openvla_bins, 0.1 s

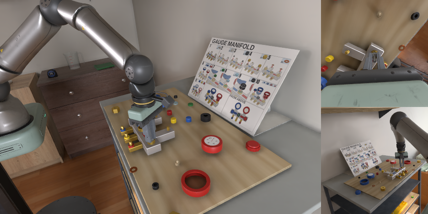R -32 95 638, 11 88 46, -53 44 -72, 13. Camera 439, -11 -88 -46

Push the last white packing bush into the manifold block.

127 121 124 128 128 128 55
